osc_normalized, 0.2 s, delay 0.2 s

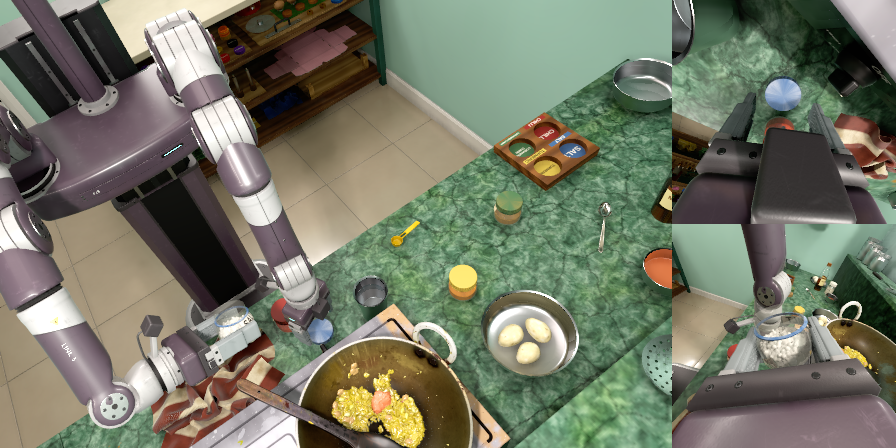R 537 4 287, -11 96 -27, 88 22 43, 65. L 495 127 53, 1 0 -100, 44 -90 0, 76. Base. Camera 1008 33 1050, -56 22 -80, 55 82 -16

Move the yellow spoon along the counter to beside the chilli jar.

[0.000, 0.000, 0.000, 0.000, 0.000, 0.000, -0.17, -0.175, 0.186, 0.093, 0.011, 0.001, -0.483, -0.62, 0.000, 0.000, 0.000]
